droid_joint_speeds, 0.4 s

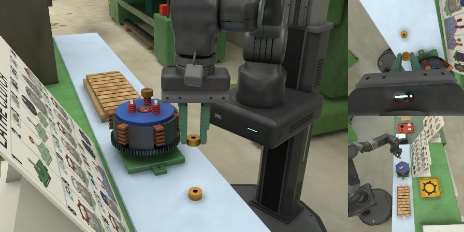R joints -27 39 73 0 68 -18, 578 193 103, 0 0 -100, 71 -70 0, 23. Torso joints 390. Base. Camera 1024 593 429, -64 -64 -43, -71 70 0

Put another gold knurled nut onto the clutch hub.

[0.26, -0.28, 0.05, -0.01, 0.21, -1.92, 0.88, 0.000, 0.000, 0.000, 0.000]
